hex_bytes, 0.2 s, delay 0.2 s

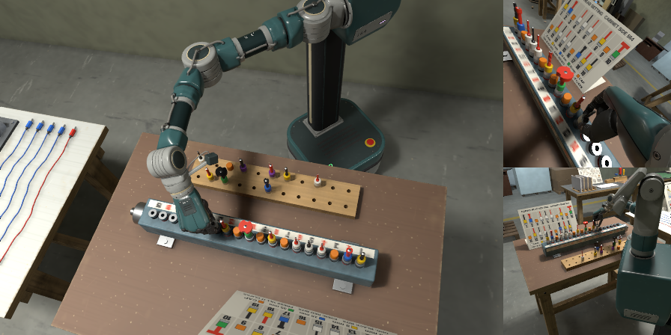R -234 962 359, 16 99 4, 24 0 -97, 6, tips 16 32 124, 16 60 125, 7 45 62, -11 43 56, -22 42 51. Base. Camera 1874, -12 87 47, 99 13 0

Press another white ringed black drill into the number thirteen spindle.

8028047EE800800800FFF800800800800800800800800800800800800800800800800800800
